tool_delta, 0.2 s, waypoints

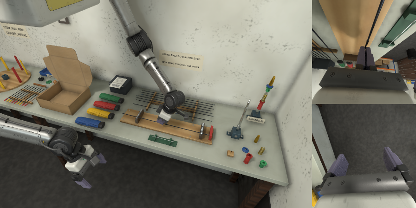R -238 644 356, 40 91 -14, -32 0 -95, 94. L 22 688 667, -36 93 12, -32 0 -95, 2. Base. Camera 742, 0 65 76, 100 1 0

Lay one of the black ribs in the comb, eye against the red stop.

R500500500 L501500499500499500515
